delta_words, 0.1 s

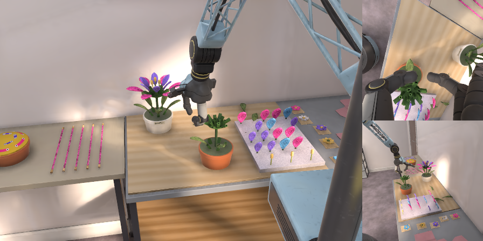R 18 645 1107, -15 97 20, -41 -24 88, 21, tips 0 -24 158, 30 123 158, 0 20 160, -30 124 157. Camera 864, -2 51 86, 100 3 0

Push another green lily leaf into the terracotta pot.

R right 7 up 23 away 36 tipaway 13 cw 2 tipleft 1 close 7t500503500i500502499m500495500r500500500
